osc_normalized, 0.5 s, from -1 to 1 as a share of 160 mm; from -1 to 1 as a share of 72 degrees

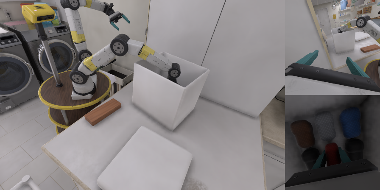R 667 -413 54, 0 0 -100, -83 -56 0, 44. L 433 248 414, 52 -78 -36, -84 -37 -41, 110. Camera 280 -1104 710, 22 75 -62, 97 -22 8

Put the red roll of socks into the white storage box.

[-0.001, 0.003, 0.002, 0.000, 0.000, 0.000, -0.37, -0.003, 0.002, 0.001, 0.000, 0.000, 0.000, -1.00]
